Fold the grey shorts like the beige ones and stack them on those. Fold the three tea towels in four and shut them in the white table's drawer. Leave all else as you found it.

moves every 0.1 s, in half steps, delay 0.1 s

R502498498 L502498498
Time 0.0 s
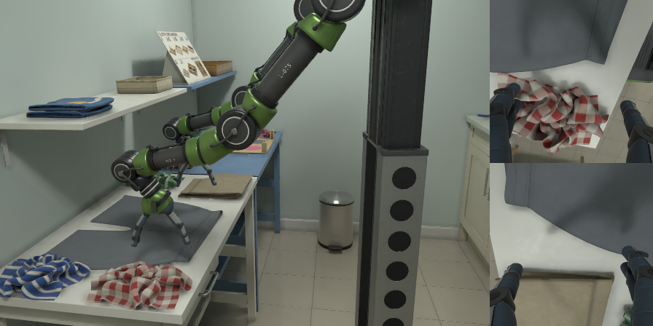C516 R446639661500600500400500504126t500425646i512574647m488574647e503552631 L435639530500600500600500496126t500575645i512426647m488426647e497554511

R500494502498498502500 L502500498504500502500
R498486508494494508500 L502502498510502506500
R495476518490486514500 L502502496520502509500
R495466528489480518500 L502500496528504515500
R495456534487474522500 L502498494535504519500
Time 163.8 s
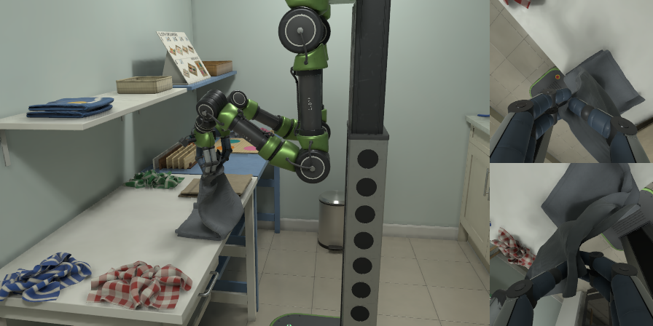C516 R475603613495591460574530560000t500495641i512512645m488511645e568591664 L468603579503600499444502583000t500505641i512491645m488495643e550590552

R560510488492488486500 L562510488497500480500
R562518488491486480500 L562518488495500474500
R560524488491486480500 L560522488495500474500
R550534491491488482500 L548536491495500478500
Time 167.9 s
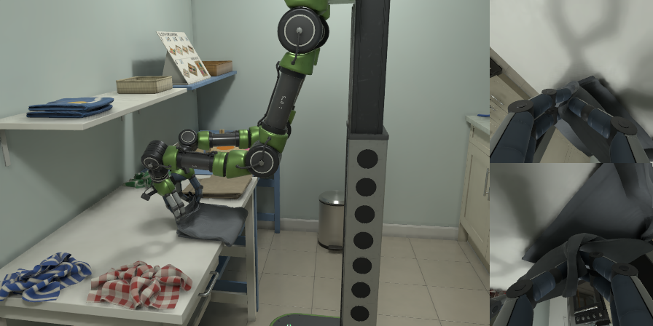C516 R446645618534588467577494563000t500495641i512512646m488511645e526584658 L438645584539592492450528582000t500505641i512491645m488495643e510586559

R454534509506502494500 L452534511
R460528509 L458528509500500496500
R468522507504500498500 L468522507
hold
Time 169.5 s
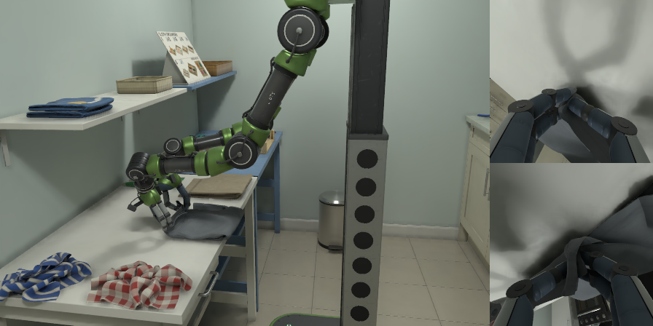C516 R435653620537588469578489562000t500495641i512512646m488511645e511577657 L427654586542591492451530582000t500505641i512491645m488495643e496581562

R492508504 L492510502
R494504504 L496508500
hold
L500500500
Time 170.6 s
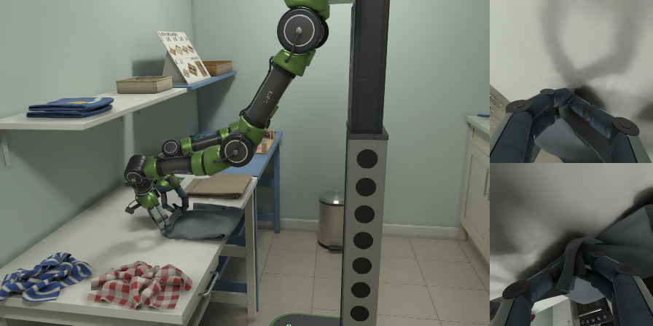C516 R434655621537588469578489562021t500481644i512520646m488520645e509575657 L425655587542591492450530581016t500517644i512483646m488485645e494579562

Rt500485502i500512501m500512501 Lt500514501i500488501m500484501
Rt500495500i500504500 Lm500489500
Rm500501500 Lt500501500m500493500
Rt500501500
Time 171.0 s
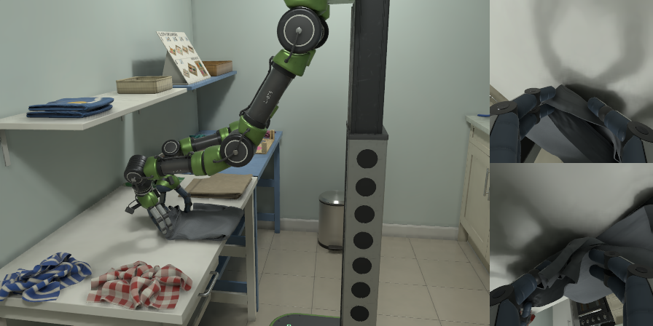C516 R434655621537588469578489562047t500467645i512531646m488531646e509576657 L425655587542591492450530581044t500531645i512471647m488468646e494579562

hold
Lm500499500
hold
Lm500501500
hold
Lm500502500
hold
R504498500 Lm500502500
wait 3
R500500500502502506500 L500500502500500508500
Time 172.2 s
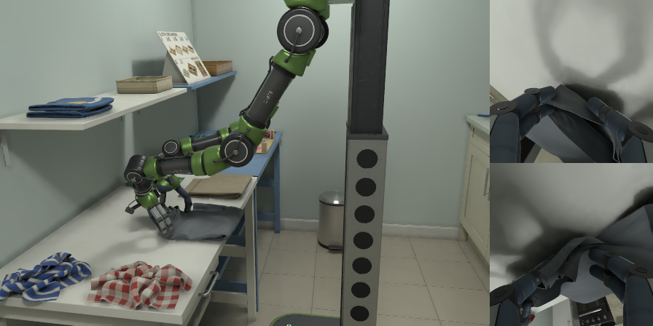C516 R434655621537588469578489562046t500468645i512531646m488531646e509576657 L425655587542591492450530581043t500531645i512471647m488471646e494579562

R498500500506506512500 L498500502502498516500
R494502498513510522500 L496502504505496526500
R492502498519512529500 L492502506505494534500
R490504498521514533500 L490502506505494538500
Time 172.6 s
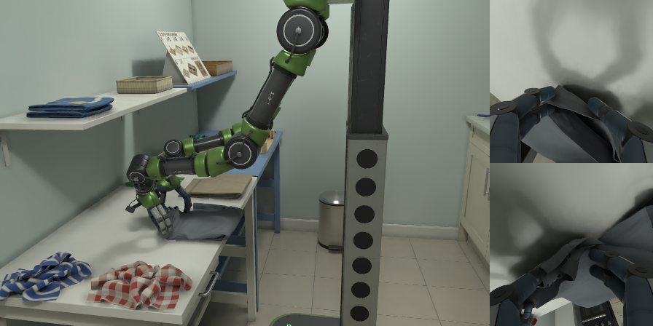C516 R433655621529592472581493559046t500468645i512531646m488531646e515579657 L424656587533594494447524581043t500531645i512471647m488471646e501583561

R484504500521514533500 L484502508505494540500
R470502503517510532500 L472502511507496534500
R456500509515506528500 L458500513505498530500
R446500512513504524500 L448500514505500524500
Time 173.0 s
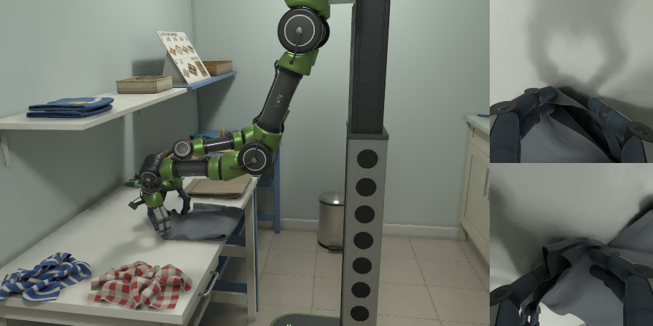C516 R429656621509598481585502552046t500468645i512531646m488531646e522582656 L420656589512599498441509580043t500531645i512471647m488471646e508586560

R442500514513504522500 L444500514505500524500
R446498514511502520500 L448496512505500522500
R454490513511502522500 L458488507505502522500
R474472515507498522500 L476470499503506522500
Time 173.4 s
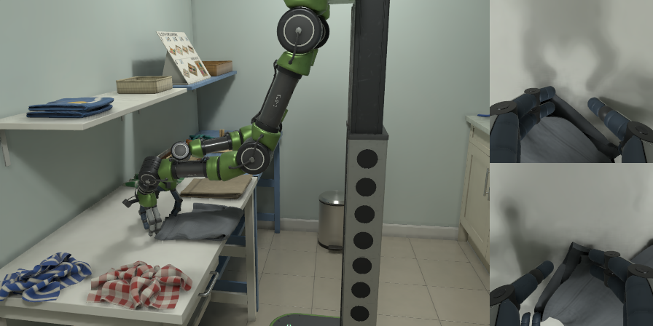C516 R419656624497599488585509551046t500468645i512531646m488531646e518581655 L411657591499600500440499580043t500531645i512471647m488471646e506585560

R498456514503494522500 L494454490503510522500
R514444516499490522500 L506444484503512522500
R518440515497490522500 L511440482503512520500
R516448512497492520500 L512448484502510516500
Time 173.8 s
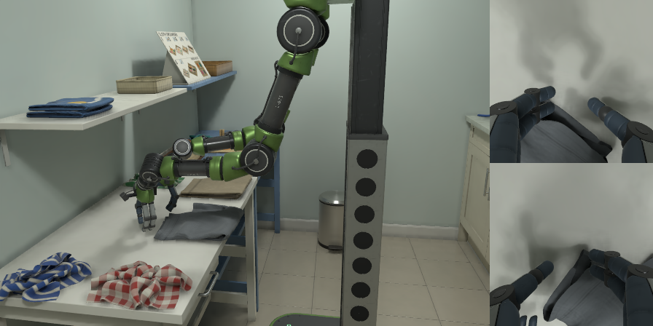C516 R417649626484598489582519554046t500468645i512531646m488531646e526584657 L408649589486599502445490583043t500531645i512471647m488471646e512587559

R512460510498494516500 L508458488502508512500
L504476494500506508500
R504490504 L502488496
hold
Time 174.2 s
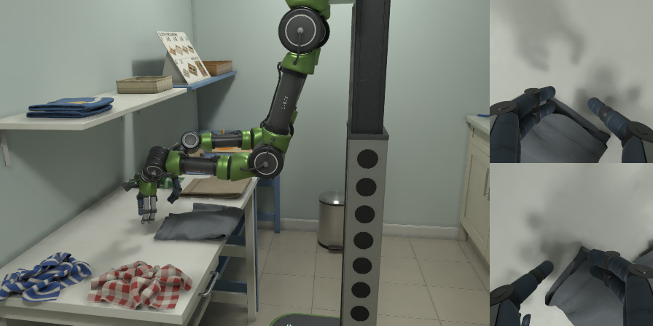C516 R419643627476596488578526557046t500468645i512531646m488531646e531586658 L409643587479598504450486586043t500531645i512471647m488471646e516588558

hold
hold
B496501500
R502498500 B486505500
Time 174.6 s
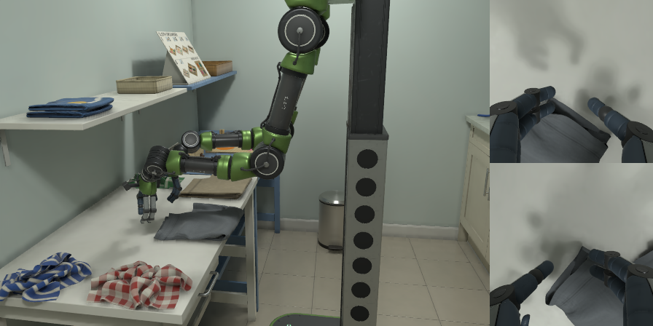C516 R419643627476596488578526557046t500468645i512531646m488531646e531586658 L409643587479598504450486586043t500531645i512471647m488471646e516588557

B472511500
B459516500
B450519500
B446520501
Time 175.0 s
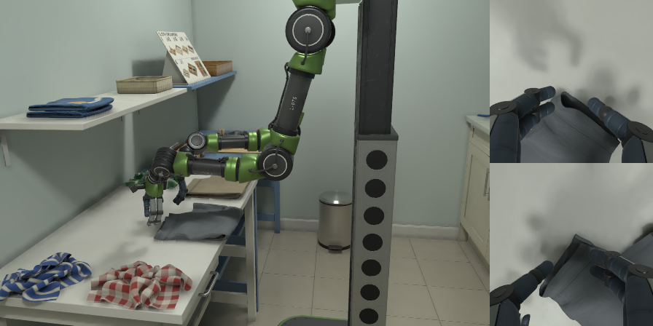C516 R430643621477596487578526557046t500468645i512531646m488531646e546587649 L421643580479598504450486586043t500531645i512471647m488471646e531588548

B447520501
B454518500
B465514500
B479508500
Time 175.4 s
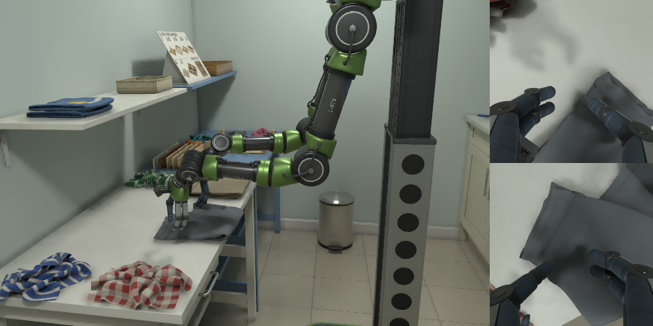C516 R451642607476596488578527557046t500468645i512531646m488531646e563586637 L442642567479598504450486586043t500531645i512471647m488471646e548588537

hold
hold
hold
hold
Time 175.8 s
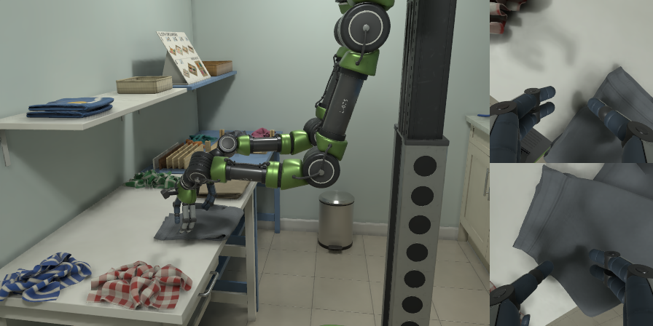C516 R453643606476596488578526557046t500468645i512531646m488531646e565586636 L444643565479598504450486586043t500531645i512471647m488471646e550588536

hold
hold
hold
hold
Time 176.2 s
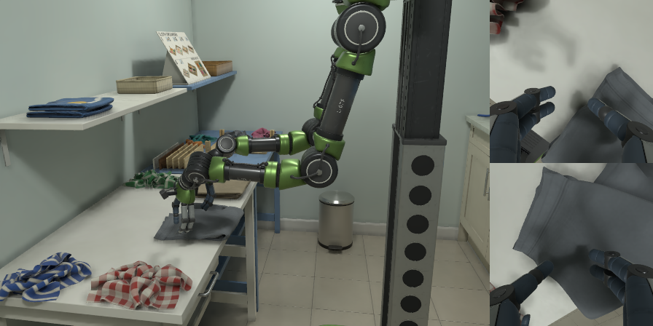C516 R453642605476596488578526557046t500468645i512531646m488531646e566586636 L444643565479598504450486586043t500531645i512471647m488471646e551588536

hold
hold
hold
hold
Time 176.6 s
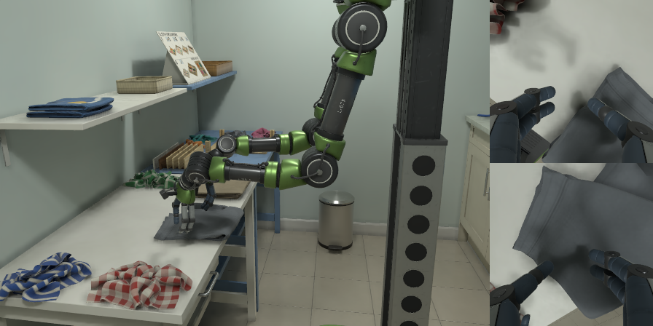C516 R453643606476596487578526557046t500468645i512531646m488531646e565586636 L444643565479598504450486586043t500531645i512471647m488471646e550588536

R508496506506496502500t500498500i500502500m500502500 L508496500496504504500t500502500i500498500m500498500
R512496514512492506500t500490500i500510500m500510500 L510496500490508506500t500510500i500489500m500489500
R519500525522488509500t500488500i500512500m500512500 L516498498484514510500t500513500i500486500m500486500
R523506533528484511500t500491500 L520500497478518515500t500511500i500489500
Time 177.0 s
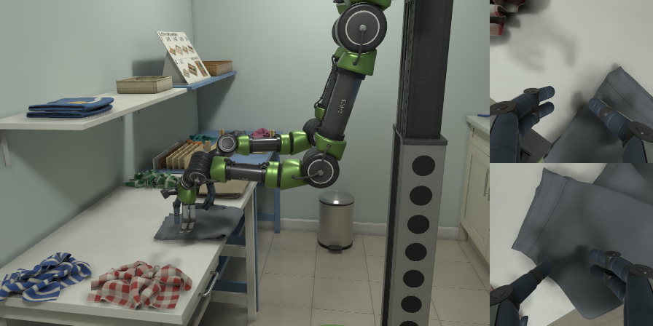C516 R454642607475596491576525560056t500462645i512536647m488536647e567587636 L445643565477597501453488587053t500536645i512466647m488466647e552589536

R527506537532482513500 L524502497476522517500m500494500
R529506539534480513500 L524502497474522517500
R529504539534478513500 L524502497474522517500
R529504537534478513500 L524502497474524517500
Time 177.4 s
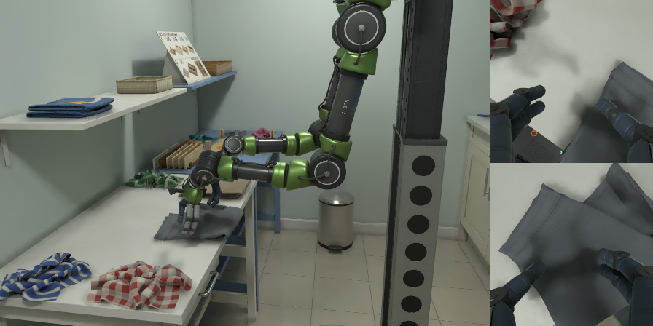C516 R458644614468595506567518572069t500456645i512543646m488543646e574589637 L448643564468594491465496593069t500544645i512458647m488457647e558590536

R527500537534478513500 L524500497474524517500
R527498535534478511500 L524498497474524517500
R527496533534478511500 L524496499474524517500
R527494531534478511500 L524494497474526517500
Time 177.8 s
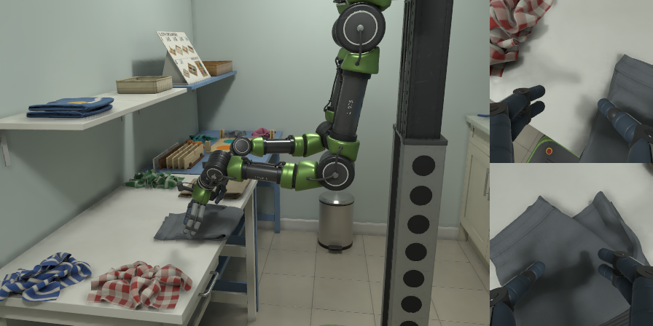C516 R462644620460589520556507583070t500456645i512543646m488543646e581590638 L452643564457589483478508597069t500544645i512458647m488457647e564591535

R529496531534478511500 L524494499476526517500
R527494529534476511500 L524494499476526517500
R527494527534476511500 L524494499474526515500
R527492525532476509500 L524492501474526515500
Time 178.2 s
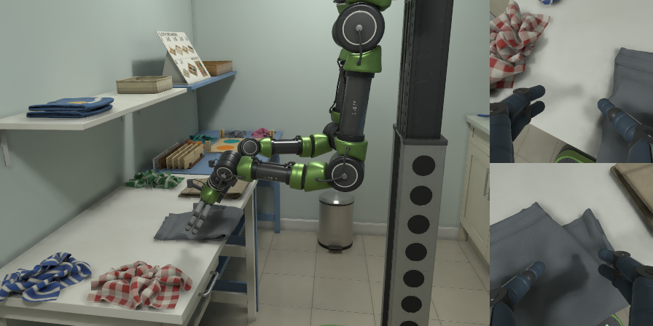C516 R466643626451581531544493589070t500456645i512543646m488543646e588591640 L455642563446581478492521597069t500544645i512458647m488457647e571591534

R527490523532476509500 L524494501474526515500
R529492523532476509500 L524494503476528517500
R527490521534476509500 L526494503476528517500
R529492519534474509500 L526492503476528517500
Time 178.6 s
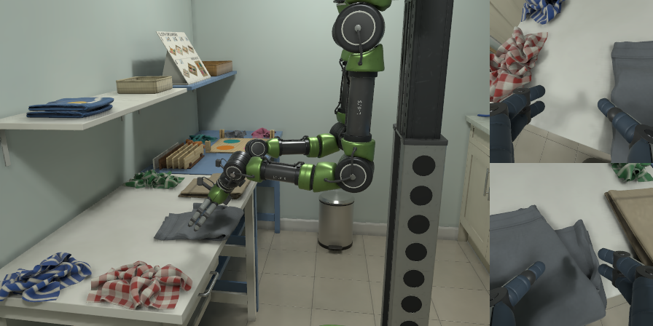C516 R471641630441572538532477592070t500456645i512543646m488543646e595591641 L458641564435572476504535594069t500544645i512458647m488457647e577591532

R527490517534474509500 L526492505476528515500
R528492515532474509500 L524492507474528515500
R528490513532474507500 L526494507474528515500
R528492511532474507500 L526494509476528517500
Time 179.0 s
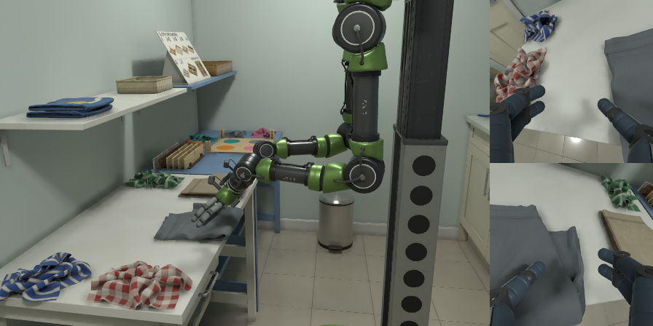C516 R475640633432560541519461590070t500456645i512543646m488543646e602591642 L462639565425562478516549586069t500544645i512458647m488457647e582591529

R528492511532474507500 L528496507476530517500
R528492509532474507500 L528494509476530517500
R528494507532474507500 L528494509476530515500
R528494505532474507500 L530496511476530515500
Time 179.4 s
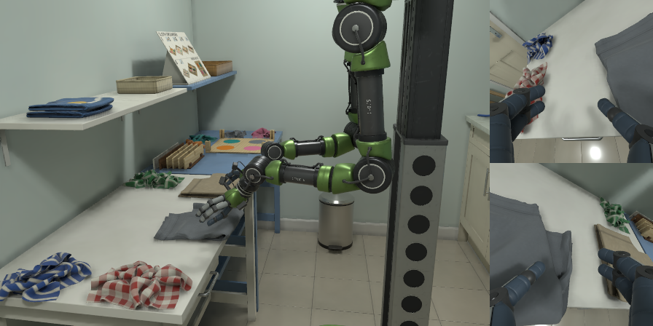C516 R479638635423550540508445583070t500456645i512543646m488543646e608590644 L467638566416552484524562574069t500544645i512458647m488457647e588590526

R528496503532474507500 L530498511476530515500
R530496501532474505500 L532498513476530515500
R532498499532472505500 L532498513476530515500
R532498499532472505500 L534500513476530515500
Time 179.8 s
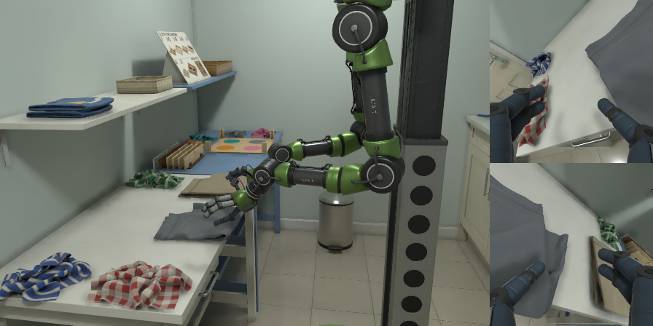C516 R483638635416540536498430572070t500456645i512543646m488543646e614589645 L471638568410543493531574560069t500544645i512458647m488457647e593589523

R534500497532472505500 L534500513476530515500
R532500495532472505500 L534502513476530515500
R534502493532472503500 L534502515476532517500
R534504493530472503500 L536504515476532515500
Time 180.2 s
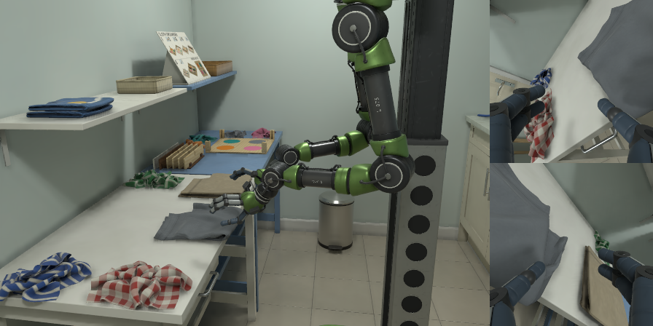C516 R489637635409531528489418556070t500456645i512543646m488543646e621587646 L477638571406535504533584543069t500544645i512458647m488457647e597587519

R536506493530472503500 L538504515476532515500
R536506491530472503500 L538506515476530515500
R536506491532472503500 L538506515476530515500
R536508489532470503500 L540508515476532515500
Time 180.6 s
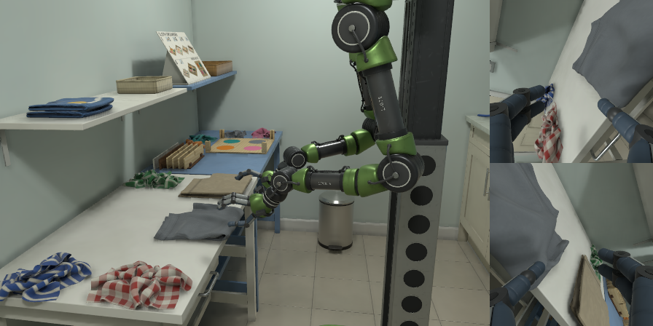C516 R494638633405525517483409538070t500456645i512543646m488543646e626585648 L483639574405528517531592525069t500544645i512458647m488457647e601585515

R538510489530470503500 L542510515476532515500
R538512489530470503500 L542510513476532515500
R540512489530472501500 L544510513478532515500
R538514487530472501500 L542512513478532515500
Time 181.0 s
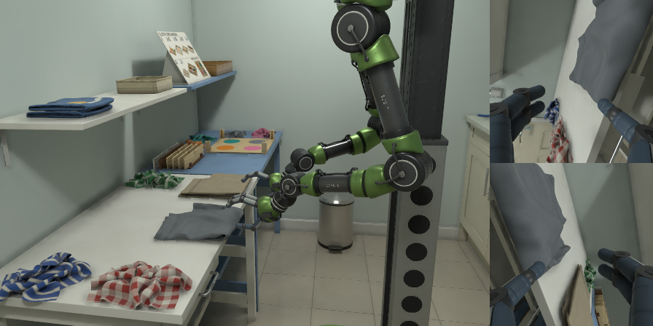C516 R500640631402521505480404517070t500456645i512543646m488543646e632583649 L490640577408523531526596506069t500544645i512458647m488457647e604583511

R534514489526476501500 L538514511480528513500
R526516491520480501500 L528514509484522508500
R518510495 L518510505
R508506498 L508504502496506502500
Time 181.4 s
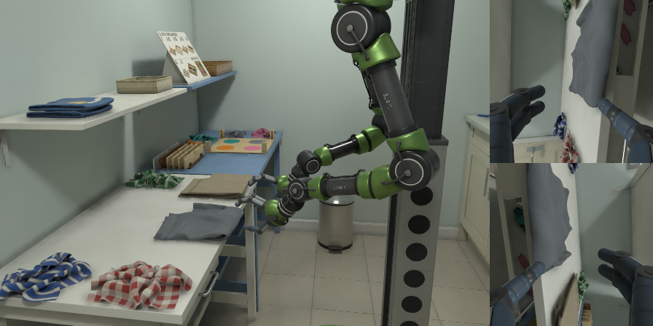C516 R506642629402521494479402500070t500456645i512543646m488543646e635582650 L496642579412521542519598492069t500544645i512458647m488457647e606582508

hold
L500500500
hold
hold
hold
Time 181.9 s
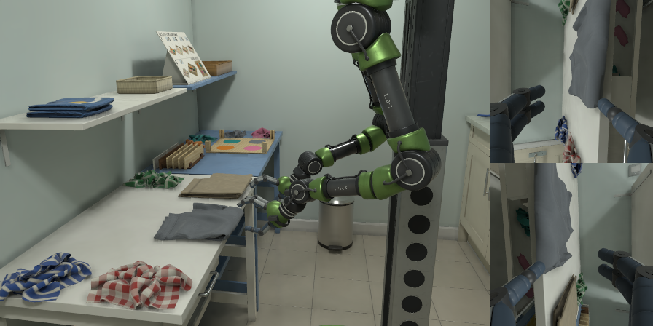C516 R506643629402521493479402499070t500456645i512543646m488543646e635582650 L497643579412521544519598491069t500544645i512458647m488457647e606582508

hold
R498500500
L498498500
hold
hold
L500500500
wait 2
